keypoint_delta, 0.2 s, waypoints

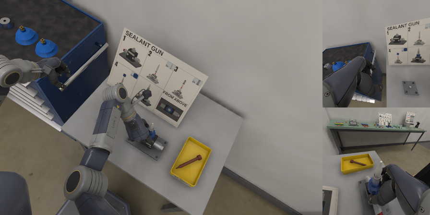R 80 841 301, 44 89 15, 32 1 -95, 36, tips 15 11 124, 15 81 125, 7 43 71, -10 41 62, -22 39 56. L -250 719 450, 35 94 -3, -10 0 -99, 21, tips 15 -22 124, 15 -73 125, 6 -43 74, -10 -40 66, -21 -39 59. Base. Camera 959, 14 88 45, 99 -15 0

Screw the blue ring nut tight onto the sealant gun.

R512501479455500531500500548t500500500i500500500m500500503r500500501l500501501 L500500499499499496500499505t500500500i500501500m500500500r500500500l501500499 B500500500
